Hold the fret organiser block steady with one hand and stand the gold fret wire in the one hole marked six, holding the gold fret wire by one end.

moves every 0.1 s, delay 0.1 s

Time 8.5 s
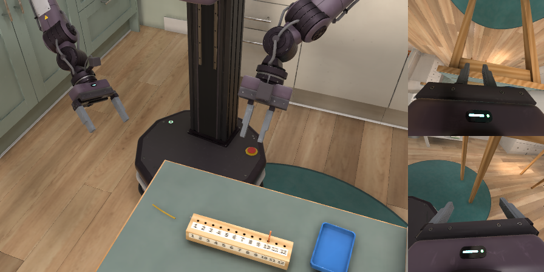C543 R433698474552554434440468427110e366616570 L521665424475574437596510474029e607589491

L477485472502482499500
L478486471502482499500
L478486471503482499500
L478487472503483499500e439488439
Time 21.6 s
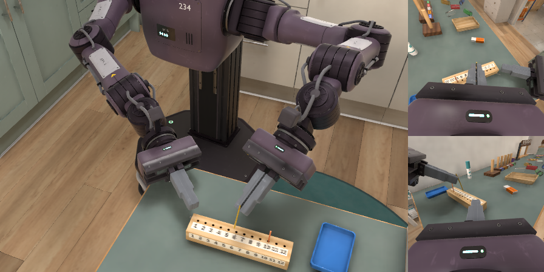C543 R493654370545518413411500454000e425651494 L512645361440553440429500571002e589632463

R504507491 L501508500501500497500
R503508492500500500500 L501510501502500496500
R502508494 L501508500502500497500
R502508496 L501506499501500498500
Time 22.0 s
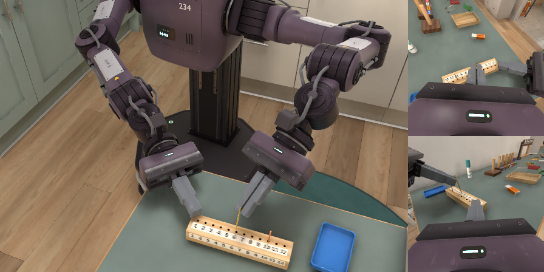C543 R494655367545519413411500454000e430650493 L513647361442557441429502571002e589632462

R501508497
R500509497 L500504499
hold
hold
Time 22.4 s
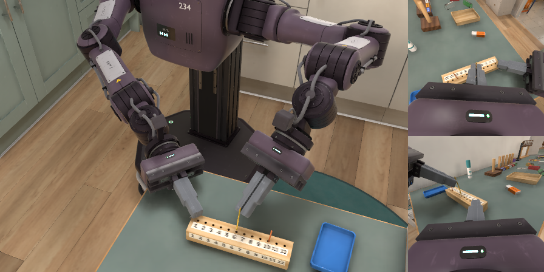C543 R495656368546517413411500454000e430651494 L513648362443558441429503571002e588632462

hold
R500510496
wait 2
L500503497
L500505496
